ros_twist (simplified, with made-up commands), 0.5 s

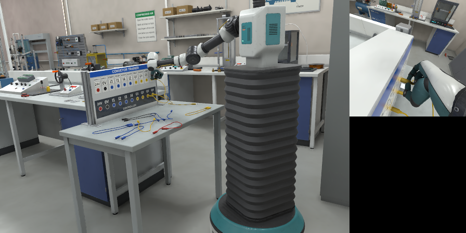R 312 -806 985, 20 -36 -91, -87 -49 0, 0, tips 17 37 105, 18 57 108, 6 45 63, -10 43 56, -22 42 51. Base. Camera 1068 1293 1256, -39 -89 -25, -91 41 -6

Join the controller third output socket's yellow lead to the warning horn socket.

twist: {linear: {x: 0.003, y: -0.005, z: 0.000}, angular: {x: 0.00, y: 0.00, z: 0.00}}
gripper: {position: 0.000}
thumb: {thumb_x: -0.003, thumb_y: 0.000, thumb_z: -0.001}
index: {index_x: 0.000, index_y: 0.000, index_z: 0.000}
middle: {middle_x: 0.000, middle_y: 0.000, middle_z: 0.000}
ring: {ring_x: 0.000, ring_y: 0.000, ring_z: 0.000}
little: {little_x: 0.000, little_y: 0.000, little_z: 0.000}
cmd_vel: {linear: {x: 0.000, y: 0.000}, angular: {z: 0.000}}
